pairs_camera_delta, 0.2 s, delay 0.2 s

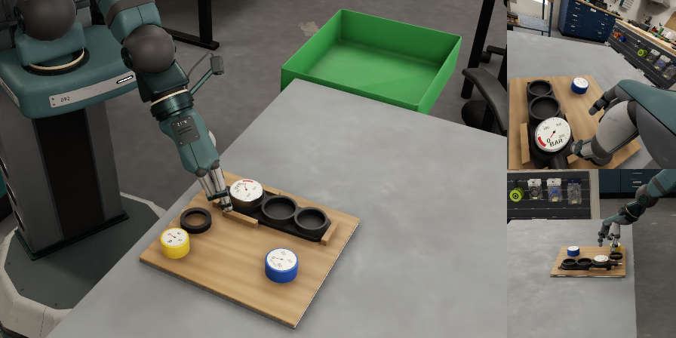R -48 33 1003, 32 69 65, 22 61 -76, 34, tips 15 13 125, 15 80 126, 6 43 74. Camera 726, 0 -78 -63

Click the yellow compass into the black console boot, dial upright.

position x=-51 y=+30 z=-34 rotation rx=+0.6 ry=+15.9 rz=+2.8 grip=+1 thumb thumb_x=+0 thumb_y=-1 thumb_z=+0 index index_x=+0 index_y=+1 index_z=+0 middle middle_x=+0 middle_y=+0 middle_z=+0
